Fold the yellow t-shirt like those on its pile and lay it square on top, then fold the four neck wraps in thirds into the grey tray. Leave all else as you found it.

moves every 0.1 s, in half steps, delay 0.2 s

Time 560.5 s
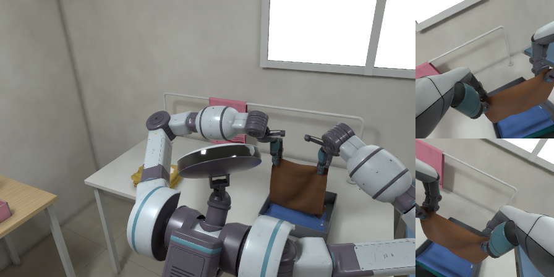C526 R607682528487599509546498589000t521549653i530566655m506562654e659679412 L567682549515599495454502411000t521450652i529432655m506435654e442647577

hold
hold
hold
hold
hold
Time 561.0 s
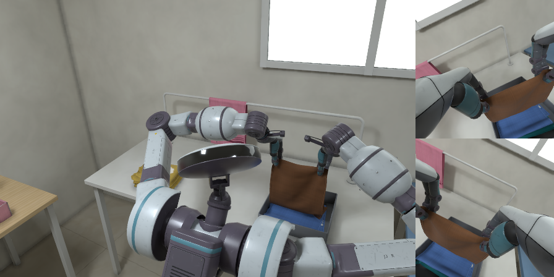C526 R607682528487599509546498589000t521549653i530566655m506562654e659679412 L567682549515599494454501411000t521450652i529432655m506435654e442648577

R496510492 L494510492
R491520481 L491522483
R489526477498500500500 L489526477
R489524477 L489524477498500502500
R489524479 L489524479
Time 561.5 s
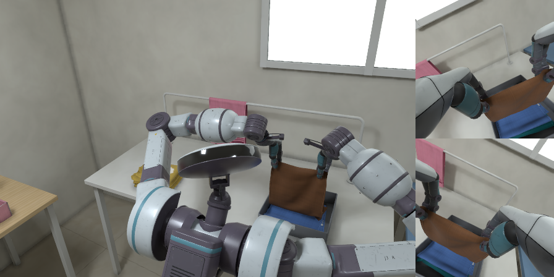C526 R606684526487599509546499589000t521549653i530566655m506562654e659680410 L566684547515599494454501411000t521450652i529432655m506435654e442649577

R489524479498500502500 L489526479
R489526479 L489524479e498500500
R489524479 L489524479498500502500
R489522479 L491522479
R491522481498500502500 L491524481
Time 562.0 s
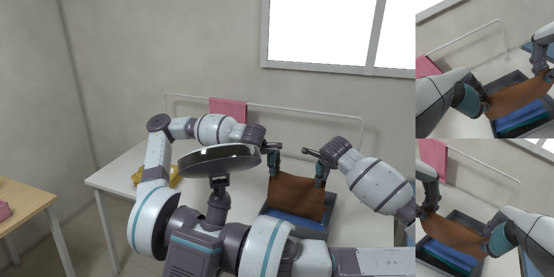C526 R603692520486599507546500589000t521549653i530566655m506562654e659681404 L563691541514599493454500411000t521450652i529432655m506435654e442651577

R493520486 L491520483
R493518486 L493518486498500500500
R493514488 L495514488
R495510490 L495512490
R496508492498500500500 L496508494500500502500
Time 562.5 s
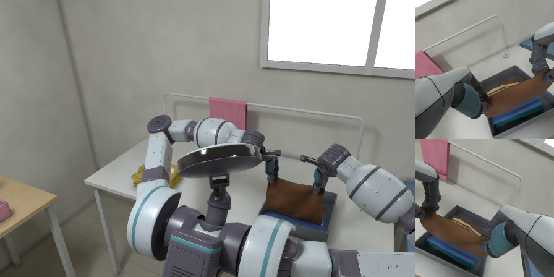C526 R601697515486599506546501589000t521549653i530566655m506562654e658683398 L561696536514599492454499411000t521450652i529432655m506435654e442653578

R498508494 L498506496
hold
L500502498
hold
hold
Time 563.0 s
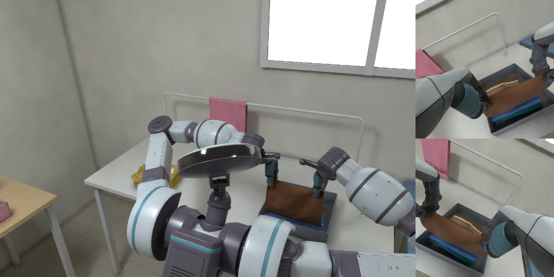C526 R600699513486599506546502589000t521549653i530566655m506562654e658683396 L560699535513599491454498411000t521450652i529432655m506435654e443653578

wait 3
R500494502 L500494502
R500488504 L500488504
R502480506 L502480506
R504476506502500500500 L504474508
R506470508e501486512 L505470510e496480496
R505464512 L505466510502500498500
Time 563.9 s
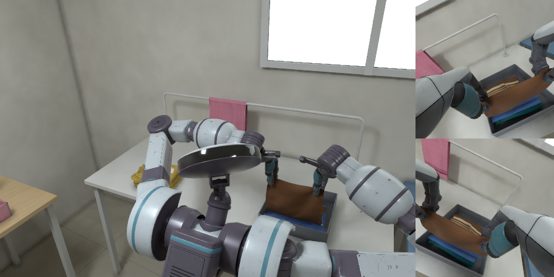C526 R600697514486599506546502589000t521549653i530566655m506562654e658682398 L560696535513599491454498411000t521450652i529432655m506435654e443652578

R505460514 L505460514
R507462516 L507462516
R509464517502500498500 L509462517
R509464517 L509462517
R509462517 L509462517502500498500
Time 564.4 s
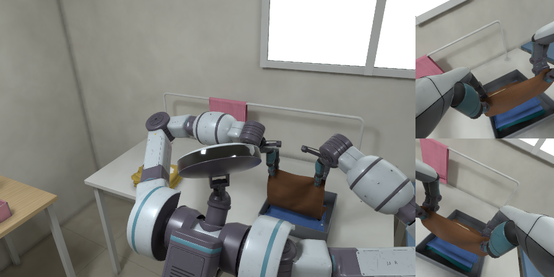C526 R602687518485599506546501589000t521549653i530566655m506562654e659680403 L562687539514599492454499411000t521450652i529432655m506435654e442648577

R509462519502500498500 L509464517e498482494
R509464521 L509464519502500498500e496480494
R511464519502500498500 L511464521504500498500
R511466521 L511464521
R511468521502500498500 L511468521
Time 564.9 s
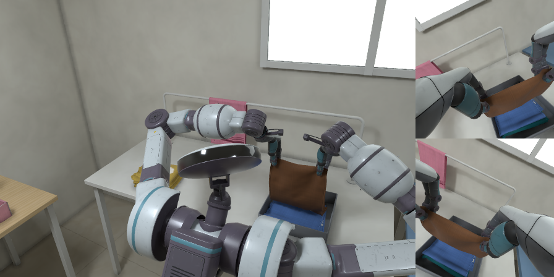C526 R604677523487599508546499589000t521549653i530566655m506562654e659677411 L564677544515599493454501411000t521450652i529432655m506435654e442644575

R509472519e499484516 L509474519502500498500
R509478515502502500500e499488510 L509478517
R507482510 L505482512
R506488508502500498500 L504488508
hold
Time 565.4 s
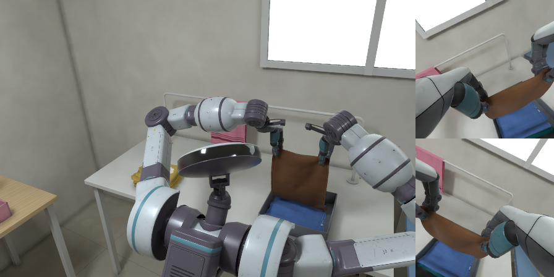C526 R607669528487599510547497588000t521549653i530566655m506562654e659674416 L567669549516599495454503411000t521450652i529432655m506435654e443641575

hold
L500500500
hold
hold
hold
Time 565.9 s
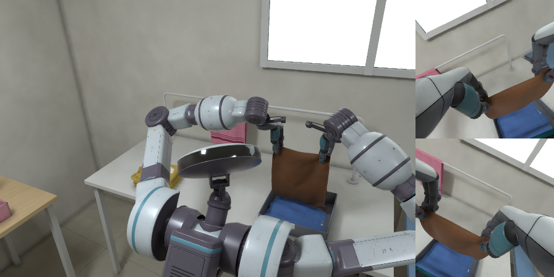C526 R608668529488599511547496588000t521549653i530566655m506562654e659674418 L568667550516599495454503411000t521450652i529432655m506435654e443641574

hold
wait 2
R498504498 L498504498
R496508496 L496510496
R494512492498500502500 L494514492
R495516488 L495518490
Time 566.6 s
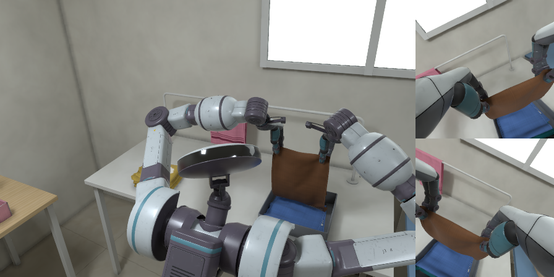C526 R608668529488599511547496588000t521549653i530566655m506562654e659674417 L567668550516599495454503411000t521450652i529432655m506435654e443641574

R493522486 L493522486498500502500
R491526483 L491528483
R491530481498500502500 L491530481498500502500e498506502
R491532481 L491532481e498506502
R491532483498500502500 L491532481498500502500e496508504
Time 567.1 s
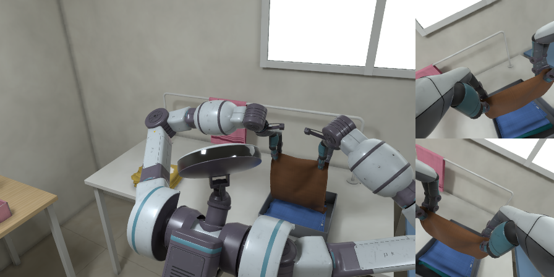C526 R606674525487599510547497588000t521549653i530566655m506562654e659676413 L565674546515599495454502411000t521450652i529432655m506435654e442643575

R491532483498500502500 L491532483
R491534483 L491532483498500502500
R491534483498500500500 L491534483
R493534484 L493534484
R491534485498500502500 L493534486498500500500
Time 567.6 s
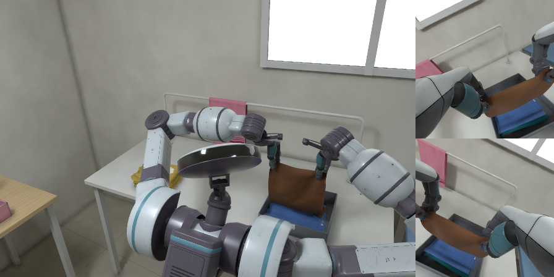C526 R603683520486599508547499588000t521549653i530566655m506562654e659679407 L563682541514599493454500411000t521450652i529432655m506435654e442646576

R493534486498500502500 L493534486
R493534486 L493536486498500502500e500512504
R495534486 L493534486e502508502
R495532488 L495530488e502508502
R495528490498500502500 L497526490
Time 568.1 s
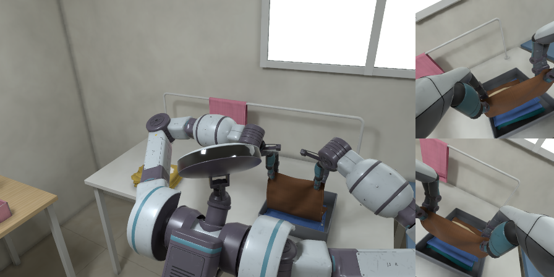C526 R601692516486599507547501588000t521549653i530566655m506562654e659681401 L561692537513599492454499411000t521450652i529432655m506435654e442650577

R496522492 L496524492
R498518494 L496518496
R498512496 L498512496
R498506498 L500506498
hold
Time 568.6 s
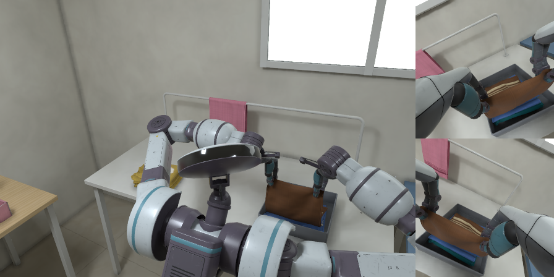C526 R600699513485599506547502588000t521549653i530566655m506562654e658683397 L560698535513599492454499411000t521450652i529432655m506435654e442653578

L500500500
hold
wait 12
R500500498 L498500498
R498500494 L496502494498500500500
R496502492 L496502492
